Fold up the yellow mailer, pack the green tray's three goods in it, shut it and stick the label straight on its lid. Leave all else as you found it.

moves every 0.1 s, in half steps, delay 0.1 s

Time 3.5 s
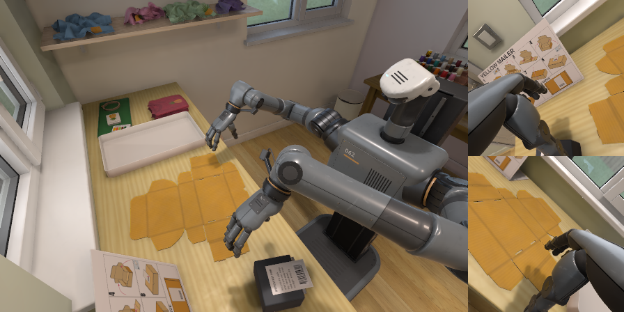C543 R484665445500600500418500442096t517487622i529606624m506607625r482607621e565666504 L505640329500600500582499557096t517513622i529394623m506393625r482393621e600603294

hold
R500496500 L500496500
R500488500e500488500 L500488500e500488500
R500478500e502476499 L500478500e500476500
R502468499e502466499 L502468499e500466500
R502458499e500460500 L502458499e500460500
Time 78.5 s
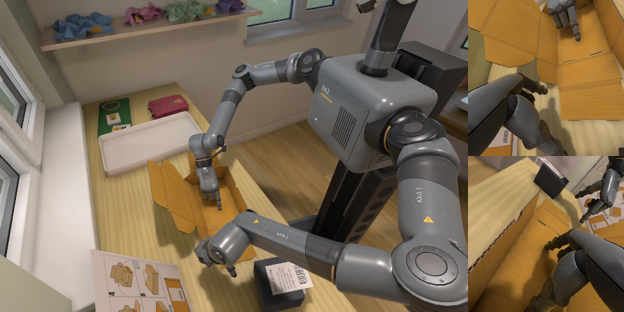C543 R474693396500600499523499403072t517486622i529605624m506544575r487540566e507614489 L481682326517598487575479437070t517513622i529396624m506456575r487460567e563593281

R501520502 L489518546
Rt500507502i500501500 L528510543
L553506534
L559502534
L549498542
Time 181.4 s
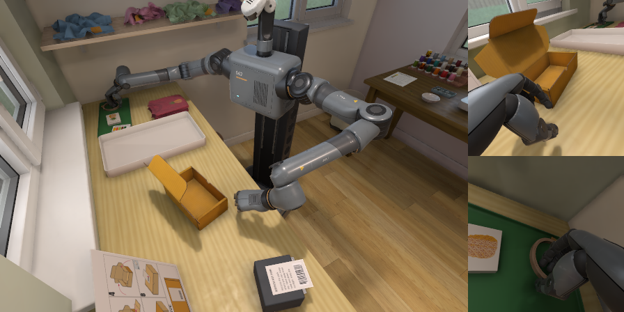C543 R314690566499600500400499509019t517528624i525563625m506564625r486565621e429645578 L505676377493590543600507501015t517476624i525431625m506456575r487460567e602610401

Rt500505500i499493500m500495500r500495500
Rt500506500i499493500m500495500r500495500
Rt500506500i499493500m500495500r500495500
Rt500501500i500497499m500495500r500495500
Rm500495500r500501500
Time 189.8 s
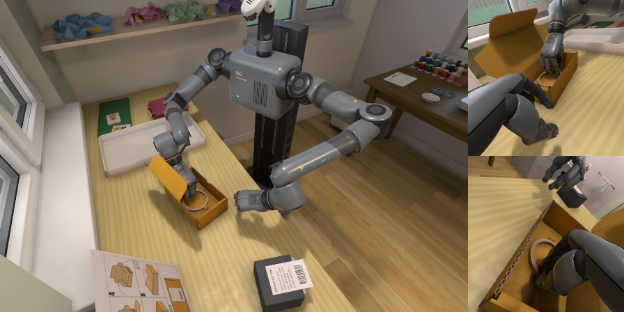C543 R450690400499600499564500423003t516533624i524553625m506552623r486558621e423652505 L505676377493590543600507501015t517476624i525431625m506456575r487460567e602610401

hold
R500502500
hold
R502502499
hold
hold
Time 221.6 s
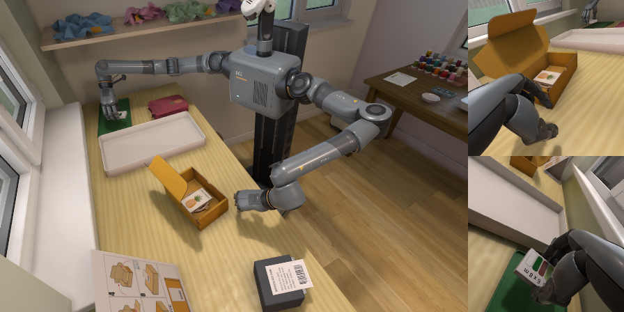C543 R339671516499600499519500402047t517513623i526576624m506575624r485574621e415632564 L505676377493590543600507501015t517476624i525431625m506456575r487460567e602610401

R552468426500492500500
R567484408499492498500
R574490397499492498500
R578494396499490498500
R578494398500490500500
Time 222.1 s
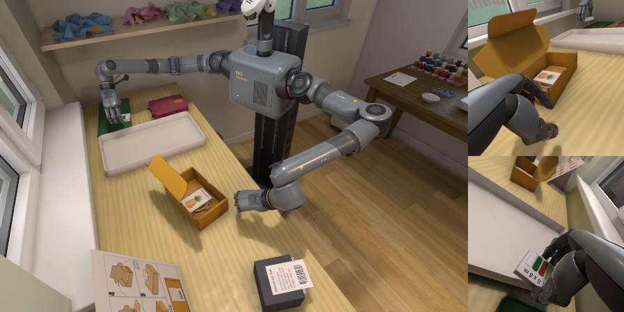C543 R353665497500600500525500403047t517513623i526576624m506575624r485574621e417632567 L505676377493590543600507501015t517476624i525431625m506456575r487460567e602610401

R582496401500492500500e495508487
R585496404497492499500
R588496407497492499500
R591496410497490499500
R595496415500490500500
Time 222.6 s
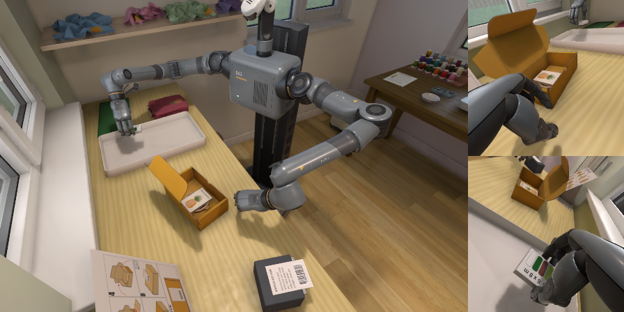C543 R378664468500600500533500406047t517513623i526576624m506575624r485574621e415636563 L505676377493590543600507501015t517476624i525431625m506456575r487460567e602610401

R598498416500490500500
R601498420497490499500
R602498421497490499500
R602500423500490500500
R602500421500490500500
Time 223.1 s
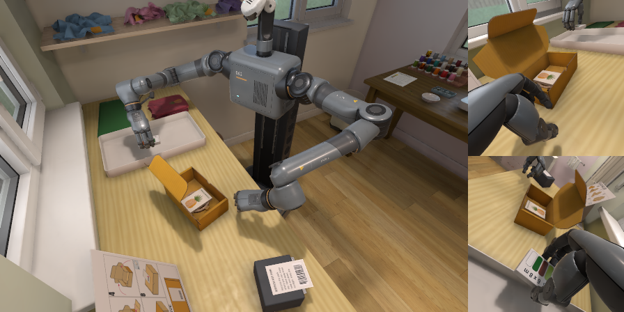C543 R405664447500600501542500409047t517513623i526576624m506575624r485574621e413640552 L505676377493590543600507501015t517476624i525431625m506456575r487460567e602610401

R597500421497490499500
R593500420497490499500
R588500418500490500500
R585500417500488500500
R582502415498488501500
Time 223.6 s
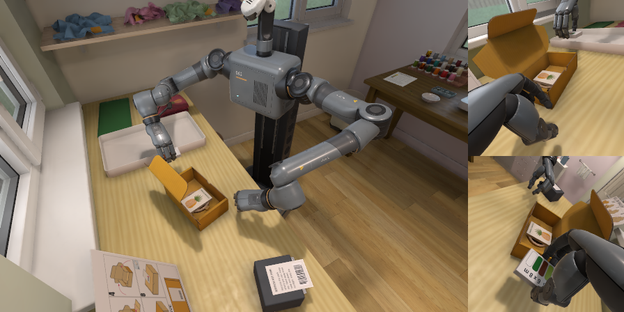C543 R430665425500600501550501414047t517513623i526576624m506575624r485574621e412644531 L505676377493590543600507501015t517476624i525431625m506456575r487460567e602610401

R579504412497488499500
R575502412497486499500
R573502412498486501500
R573502412498488501500
R569502418498490501500
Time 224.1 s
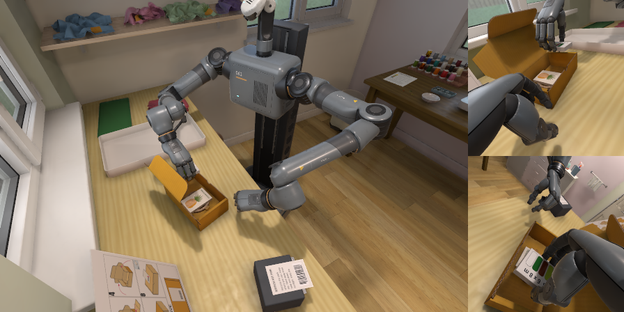C543 R451665402500600501561501421047t517513623i526576624m506575624r485574621e418644505 L505676377493590543600507501015t517476624i525431625m506456575r487460567e602610401

R543502449497494499500
hold
R496500501
hold
R498498501500500500500
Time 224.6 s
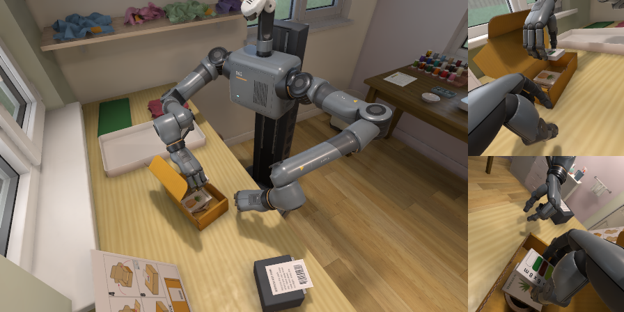C543 R459666393501600500564500423047t517513623i526576624m506575624r485574621e424642493 L505676377493590543600507501015t517476624i525431625m506456575r487460567e602610401

hold
R496512495498494501500
R489532487499484503500
R488556485499482503500
R495574491
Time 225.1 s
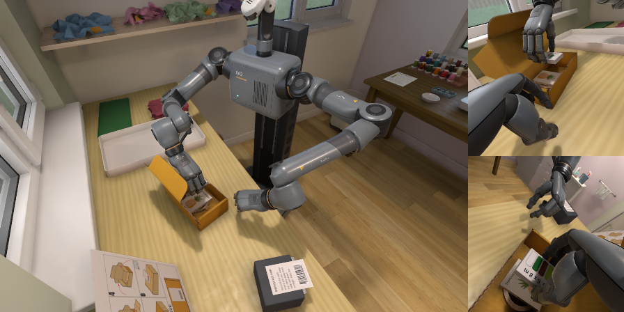C543 R457670391499600499569500428047t517513623i526576624m506575624r485574621e425642492 L505676377493590543600507501015t517476624i525431625m506456575r487460567e602610401

R500576500
R501556502
R499534503
R500514500
hold
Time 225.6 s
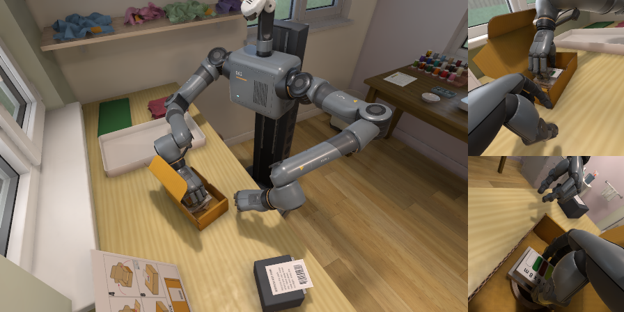C543 R457685391499600499571500429047t517513623i526576624m506575624r485574621e428648493 L505676377493590543600507501015t517476624i525431625m506456575r487460567e602610401

R500498500
hold
R498500501
R500502500
R500504500500498500500
hold
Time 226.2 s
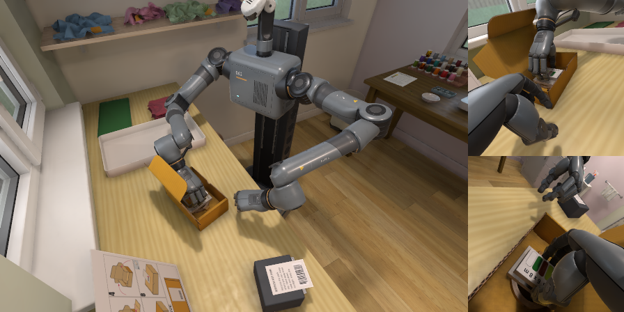C543 R457685390499600499571500429047t517513623i526576624m506575624r485574621e428648493 L505676377493590543600507501015t517476624i525431625m506456575r487460567e602610401

R500500500
hold
hold
R500502500
R500504500
hold
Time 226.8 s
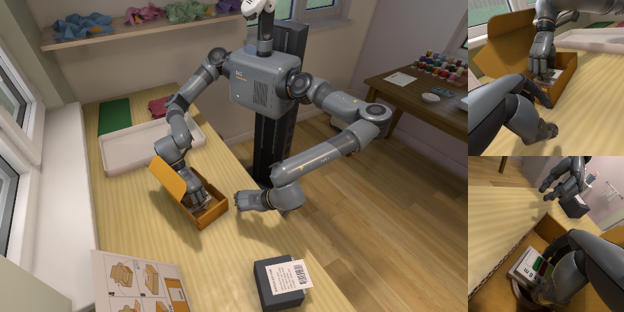C543 R457686390499600499571500430047t517513623i526576624m506575624r485574621e428648493 L505676377493590543600507501015t517476624i525431625m506456575r487460567e602610401

Rm500498500r500497499
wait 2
Rt500505500i500498500m500499500r500499500
Rt500501500i500500501m500500499r500500501
Rt500499500i500501500m500501500r500501500
Rt500498500i500502500m500502500r500502500
Rt500498500i500503500m500503500r500503500
Rt500498500i500504500m500503500r500503500
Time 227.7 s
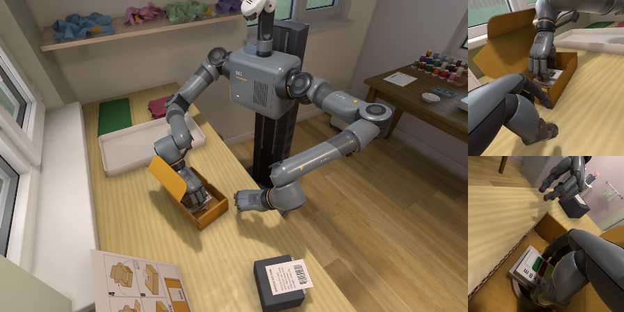C543 R457686390499600499571500430050t517511624i526577624m506576624r485575621e428648493 L505676377493590543600507501015t517476624i525431625m506456575r487460567e602610401

Rt500495500i501509500m500508500r499510500
Rt500497500i501510500
Rt500499500i501509500
Rt500501500i501506500
Ri500501500m500501500
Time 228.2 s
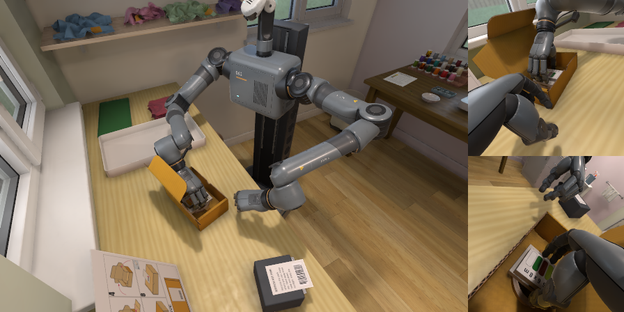C543 R457686390499600499571500430063t517507624i527587625m506585624r484585621e428648493 L505676377493590543600507501015t517476624i525431625m506456575r487460567e602610401

Ri500497500
Rm500502500
hold
Ri500499500
Rm500501501
hold
R503484501
R504454505
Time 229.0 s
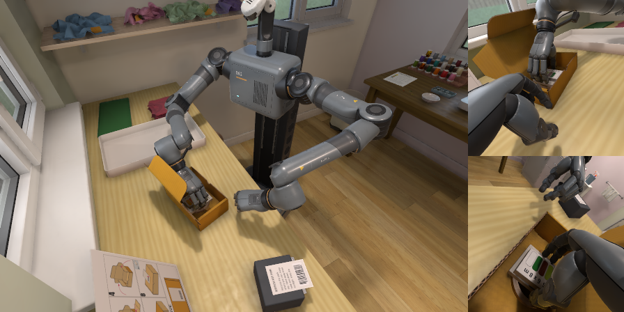C543 R457686390499600499571500430062t517508624i527586625m506586625r484586621e428648493 L505676377493590543600507501015t517476624i525431625m506456575r487460567e602610401

R506430506
R506424506m500499499
R504442505
R501472502
hold
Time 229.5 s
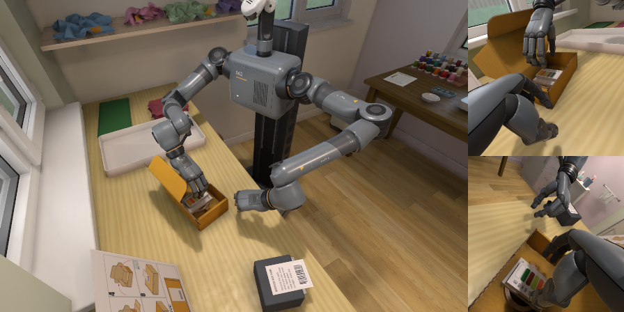C543 R458670392499600499571500430062t517508624i527586625m506585624r484586621e426643492 L505676377493590543600507501015t517476624i525431625m506456575r487460567e602610401

hold
hold
R494470513500506500500
R482444528499514498500
R464444553498530494500e461498558
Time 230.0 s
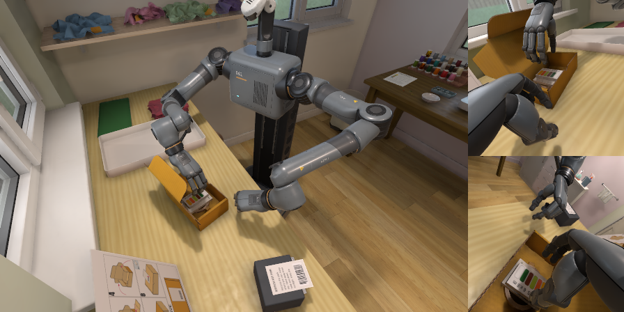C543 R457666393499600499569500428062t517508624i527586625m506585624r484586621e425643493 L505677377493590543600507501015t517476624i525431625m506456575r487460567e602610401

R450462575499546490500e456512590
R442470587498554488500
R438472588498554488500
R438476583498552488500
R439478579500552487500
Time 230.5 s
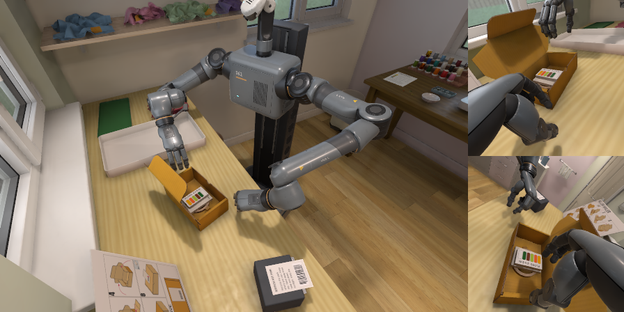C543 R445657411506600495536494407062t517508624i527586625m506585624r484586621e415645516 L505676377493590543600507501015t517476624i525431625m506456575r487460567e602610401

R436482570504550482500
R432486560510546473500
R429490551512546468500
R432494541511542471500
R457498524507526483500
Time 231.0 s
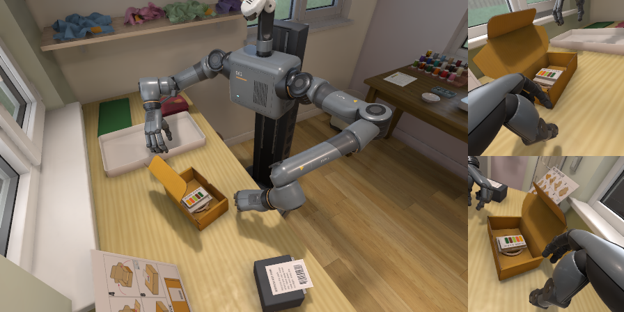C543 R426652430526596494486497401062t517508624i527586625m506585624r484586621e413646537 L505676377493590543600507501015t517476624i525431625m506456575r487460567e602610401

hold
R500498500
R502500499500500500500
R500500500
R500498500
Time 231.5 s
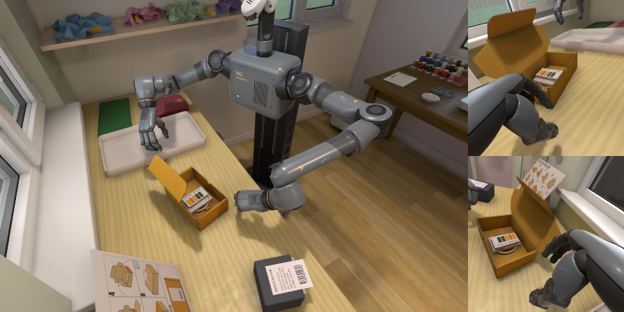C543 R423652432530595493478500402062t517508624i527586625m506585624r484586621e414646540 L505677377493590543600507501015t517476624i525431625m506456575r487460567e602610401

R500490500e499490498 L500490500e500490500
R500476500e500476500 L500476500e500476500
R500462500e499462498 L500462500e500462500
R501450502e499454496 L501450502e501456502
R501448502e499454496 L501448502e503454501
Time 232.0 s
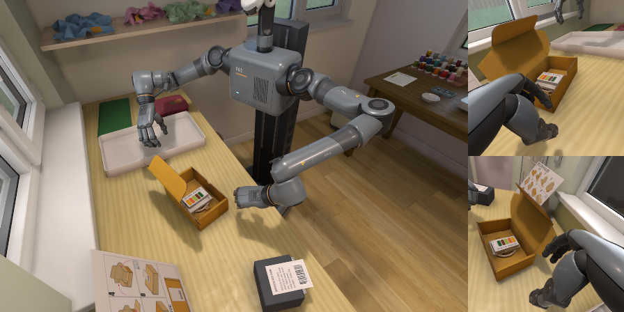C543 R423647432530595493479500402062t517508624i527586625m506585624r484586621e413642540 L505672377493590543600507501015t517476624i525431625m506456575r487460567e602605401

R500452500e499454498 L500454500e500456500
R502458499e500456500 L499458498e500458500
R500460500e500456500 L499458498e500458500
R500458500e500458500 L500456500e500456500
R500462500e500460500 L501462502e500458500
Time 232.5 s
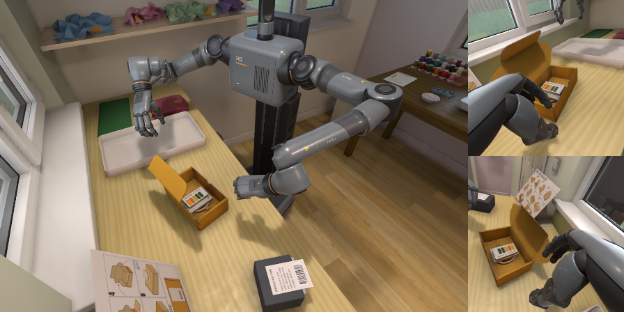C543 R423634432530595493479500402062t517508624i527586625m506585624r484586621e413629540 L505659377493590543600507501015t517476624i525431625m506456575r487460567e602593401

R500476500e503468503 L501476502e499468498
hold
R500500500
hold
hold
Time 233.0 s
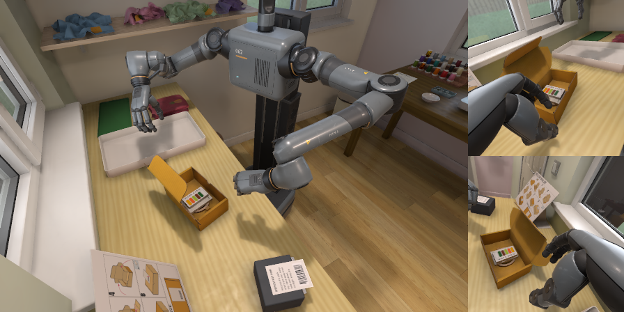C543 R423629432530595493479500402062t517508624i527586625m506585624r484586621e414623540 L505654377493590543600507501015t517476624i525431625m506456575r487460567e602587401

hold
hold
Le508522504
Re500502500 Le510538505
Re500502500 Le509544507
Le509544507
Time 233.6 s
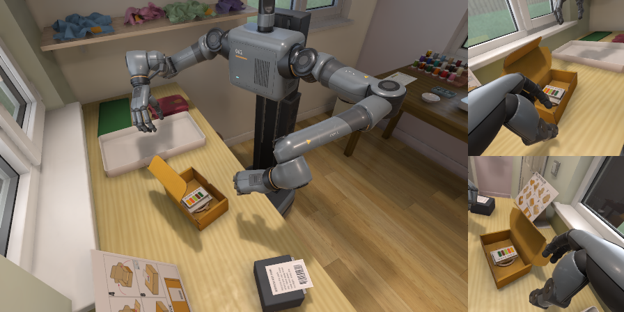C543 R423629432530595493479500402062t517508624i527586625m506585624r484586621e414623540 L505654377493590543600507501015t517476624i525431625m506456575r487460567e603591402

Le508554510
Le503556509
Le500560511
Le496568514
Le491574516
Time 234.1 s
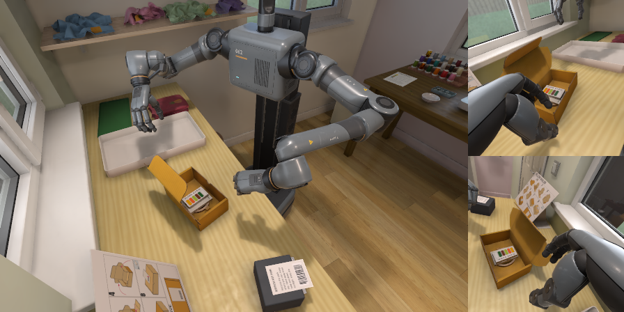C543 R423629432530595493479500402062t517508624i527586625m506585624r484586621e414623540 L505653377493590543600507501015t517476624i525431625m506456575r487460567e605605404

Le485574518
Le486554514
L500500500
hold
hold
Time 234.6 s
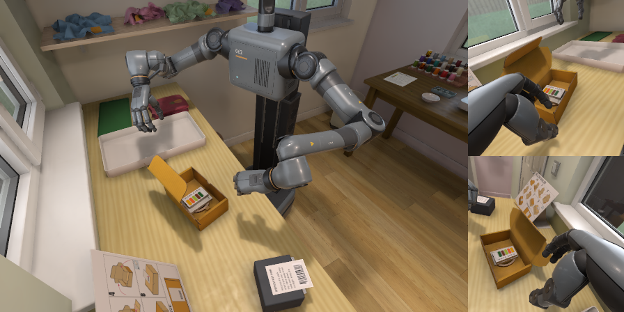C543 R423629432530595493479500402062t517508624i527586625m506585624r484586621e414623540 L505654377493590543600507501015t517476624i525431625m506456575r487460567e602620408

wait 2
Rt500496500i501505501m500489497r500495499
Rt500489500i501512501m500471484r502477491
Rt500483499i501513500m500463466r503459470
Rt500484498i501511499m500473460r502463454
Rt500490498i501508498m500487472r501480461
Rr500495478
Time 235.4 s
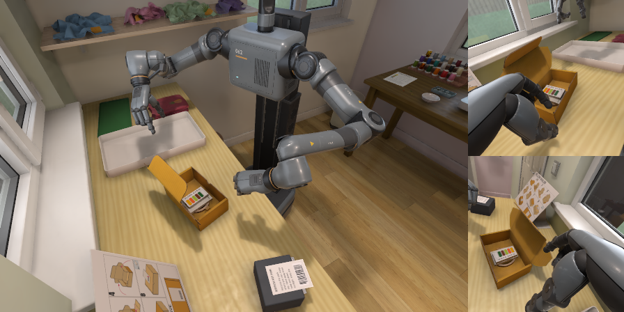C543 R423629432530595493479500402066t517492623i528600625m506548591r487545592e414623540 L505653377493590543600507501015t517476624i525431625m506456575r487460567e602620408

Rm500498493r500499493
Rm500500495r500500495
hold
hold
Rr500500499
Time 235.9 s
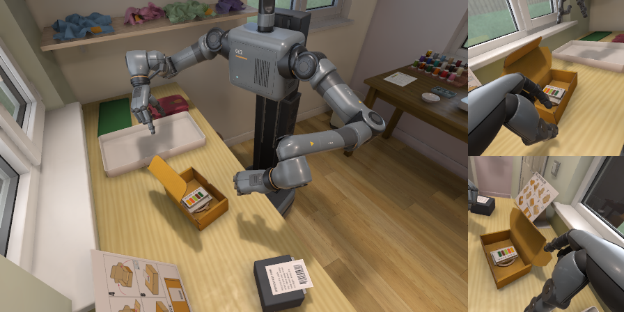C543 R423629432530595493479500402069t517488622i529601625m506544575r487540568e414623540 L505653377493590543600507501015t517476624i525431625m506456575r487460567e602620408

R500502500499502498500t500510502i500499500 L499500496503496501500t500498500i500502500
R494514496495512491500t500515502i499494500 L492504471512478504500t500495499i499504499m500500499
R488526491488524485500t500517502i499491500 L483508447522458509500t500498500i500502500
R485532488485530482500t500513500i499492499 L477510436527448510500
R487534488484532480500t500512500i499492499 L477512434527448510500t500501500
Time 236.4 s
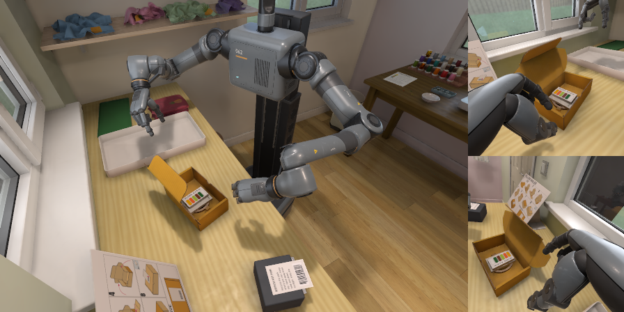C543 R422632430536592484467497406049t517503624i528592626m506544575r487540567e416627543 L502654369480584550597510522011t517473624i525434625m506456575r487460567e601622408

R488534489484532480500t500513500i499490500 L471510436527448511500
R486534490484532480500t500514500i499489500 L466510440526450512500m500500501
R485534486484532480500i499489500 L458512443522456509500
R484536485484532480500t500507500i499489500 L449512446520462508500
R483538483487530481500t500506500i499488500 L441512447517464507500
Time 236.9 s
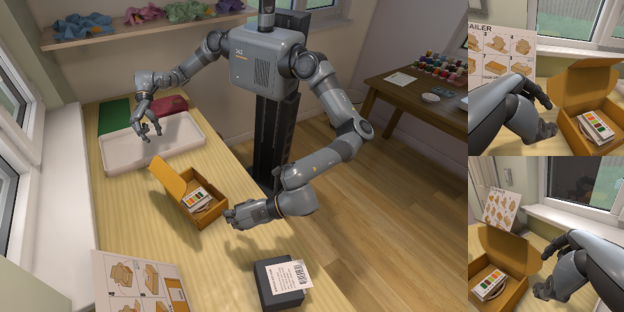C543 R418641426544580460440493420023t517521624i526577625m506544575r487540567e424638548 L492657353450569553577507563012t517473623i525434625m506456575r487460567e596627408

R482538479488526483500t500499499i500496499 L438512450515466507500
R479538476488526485500t500506499i499492498m500500497r500500497 L436510451515466507500
R478540474488526485500t500502500i500497500m500499500r500500499 L440510456515468505500
R475540473488524485500t500502500i500497500 L461506474510480503500
R475540473488524485500t501504499i500495499m500500498r500500499 L486502490503492501500
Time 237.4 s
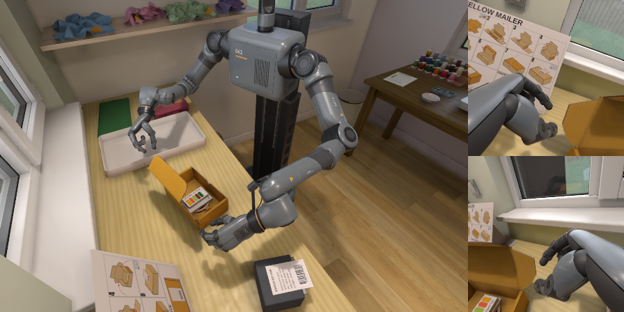C543 R413651419544567440421496438012t517526623i525566625m506544574r487540565e435649546 L475659340432558546556499583012t517473623i525434625m506456575r487460567e583630405

R475540473489524487500t501500500i500499500m500501500r500500501
R481536471489524487500t500503500i500497500m500500499r500500499 L499498504
R498522471t499499501i500502501m500500502r500500501 L489500512e506496498
R517508471497506497500i500502501r500500501 L478500523
R526500472t500498500 L472500529
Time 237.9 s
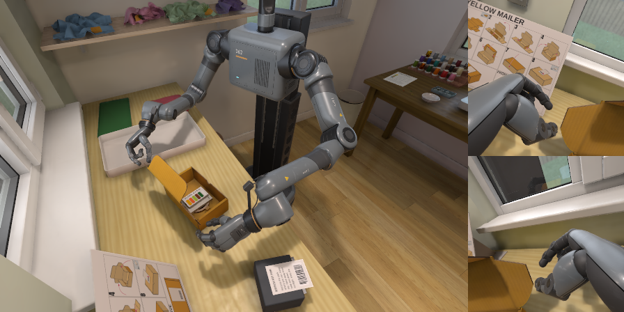C543 R409658411539557428412500453009t517528623i525564625m506544574r487540566e445656538 L473660341431558544554499584012t517473623i525434625m506456575r487460567e582630404

R529500473t500499500 L473500531
R528500471i500501500 L475500530
R526500472 L476500528
R515498484 L483500519
hold
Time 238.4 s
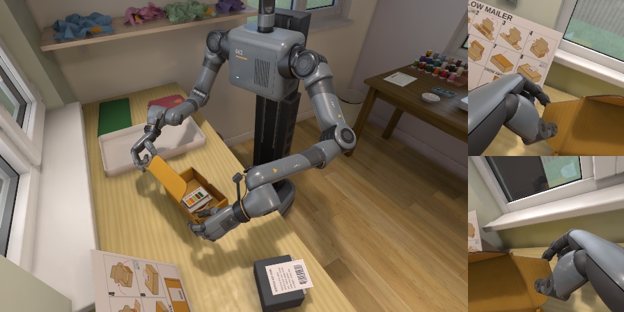C543 R416659403539557427412500453012t517526624i525566625m506544575r487540566e449658531 L466660349431558545554499584012t517473623i525434625m506456575r487460567e582632405

hold
hold
R500500500
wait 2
L500498500
hold
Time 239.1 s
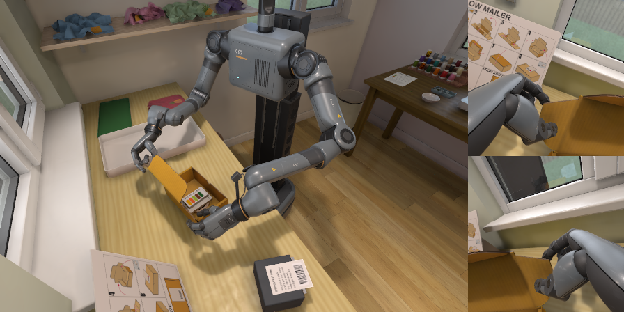C543 R416658403538557427412500453012t517526624i525566625m506544575r487540566e449659531 L466659349431558545554499584012t517473623i525434625m506456575r487460567e582632405

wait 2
Rt500505500i499494500 Lt500495500i499505500
hold
Rt500505500i499494500 Li500505500
Rt500504500i499493500 Lt500496500i499505500
Rt500504500i499494500 Lt500496500i500505500
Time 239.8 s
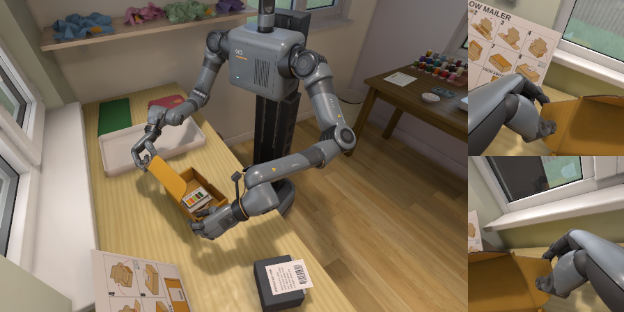C543 R416658403538557427412500453005t517531624i525561625m506544575r487540566e449659531 L466659349431558545554499584005t517469623i525438625m506456575r487460567e582632405

Rt500504500i499493499 Lt500496500i499506500
Rt500505500i499494499 Lt500496500i499506500
Rt500505500 Lt500496500i499506500
Rt500502499 Lt500496500i500505499
Rt501506498i500494497m500500499r500500499 Lt500497499m500500499
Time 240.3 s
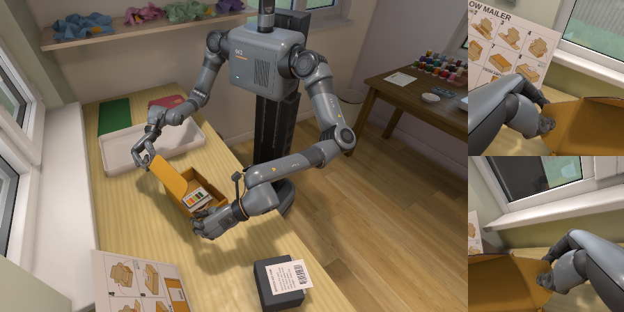C543 R416658403538557427412500453000t517535624i524553625m506544575r487540566e449659531 L466659349431558545554499584000t517465624i524445626m506456575r487460567e582632405

Rt501509496i499490495m500500497r500500497 Lt501492497i499508496m500500497r500500498
Rt501511496 Lt501488496i499510496r500500497
R500500500i499490496m500500497r500500497 L499500498t501489496i499509496m500500497
Rm500500497r500500497 Li499510496m500500497r500500497
Rm500500497r500500497 Lt501489497m500500497r500500497
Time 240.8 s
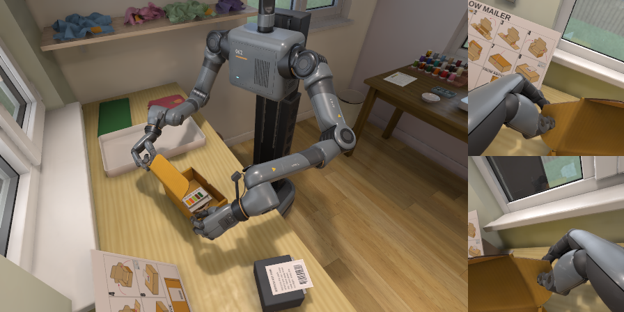C543 R416658403539557427412501453000t517537623i524552624m506544572r487540563e449659531 L466659349432558545554499584000t517463623i524448625m506456572r487460564e582632405

Rm500500497r500500497 Li499509496m500500497
Lm500500497r500500497
Rm500500497r500501497
Lm500500497r500499497
Rm500500497r500501498
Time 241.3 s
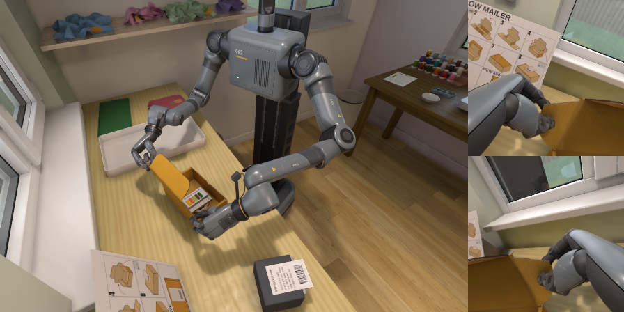C543 R416658403539557427412500453000t517537623i524552624m506544567r487541558e449659531 L466659349432558545554499584000t517463623i524448625m506456567r487459559e582632405

Lm500500497r500499498
R503500501501510502500 L503502501500488500500
R510500505501528502500m500501498r500501499e554518489 L507502508500470500500
R516500509500542500500e564520488 L512500517500458500500m500499499r500499499
R518500508500548500500e555516489 L512498521499454503500
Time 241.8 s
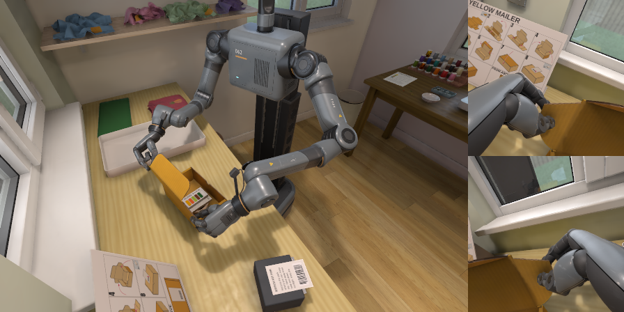C543 R417658404528557423406500465000t516537623i524552624m506545564r487542557e454660529 L466659350427558535542499591000t517463623i524448625m506456564r487458557e585633407

R519500506501550502500e541510485 L507500521499452503500
R520500503500550500500e527506482 L505500521501450502500
R524500502498548501500e515502476 L506500523501448502500
R528498501498548501500e504496469 L506498528499448503500
R532498499498546501500e495492463 L504498530498454501500
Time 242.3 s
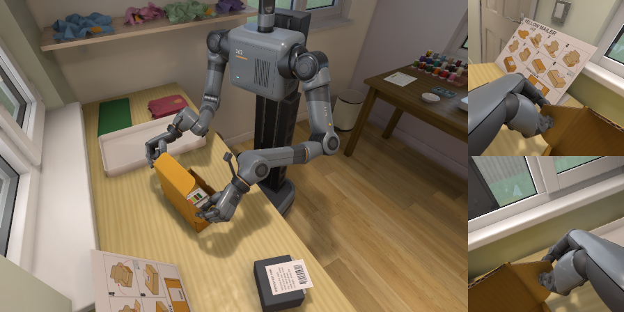C543 R421658406492558419400500509000t515538622i524551624m506545563r486543556e464663525 L469658354419558499498499600000t515462623i524448624m506455563r486457556e581652426

R534496499499538503500t503508498e491490463 L501496532498462501500
R533498497501528502500e495492468 L499498532501472502500t503492497
R533498497500520500500e501494472 L499498534501478502500
R533498497500514500500e501496478 L499498534498486501500
R533500497e497496486 L497500533498494501500
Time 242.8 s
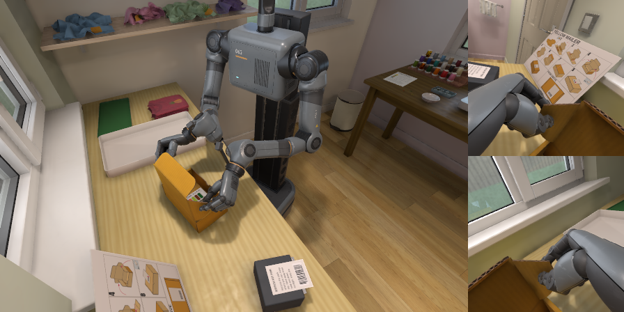C543 R427658407469557424407500538000t516539622i524553625m506545563r486543556e463661517 L471658360422558475469499595000t516460623i524447625m506455563r486457556e571661442

R532504495e494496494 L496502531
R530504494e492496494 L496504529
R528506490e491496493 L491506529
R527506486e492494488 L487506530e503502508
R522506486e494496489 L487506524e504500499
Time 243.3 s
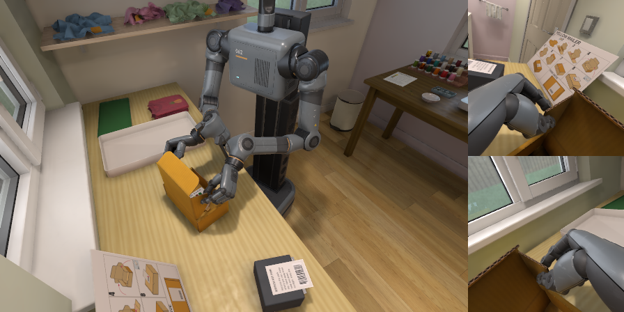C543 R434659406467557425408499540000t518536623i524553625m506545563r486543556e462660515 L471659367423557473467500594000t518463623i524446625m506455563r486457556e571663447

Re496498495 L488504515e503500497
hold
hold
R515510499499498498500 L502510512502508499500
R525514506501500497500 L515516518502510499500
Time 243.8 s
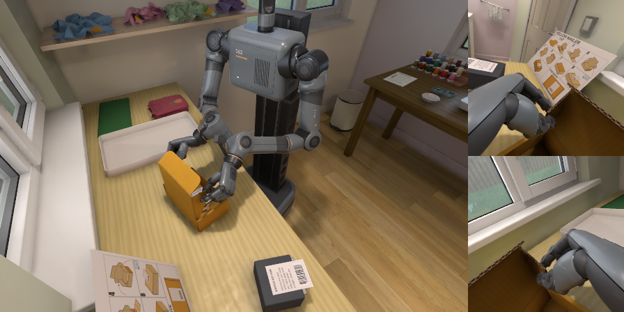C543 R436659405466557425409499541000t518536623i524555625m506545563r486543556e461659514 L470659369423557473467500594000t519463623i524444626m506455563r486457556e572663447

R531516510502502499500 L521522522
R531518508 L516526522502506499500
R526522508 L512530521
R522524509 L512534521502504499500
R520526510 L511538519
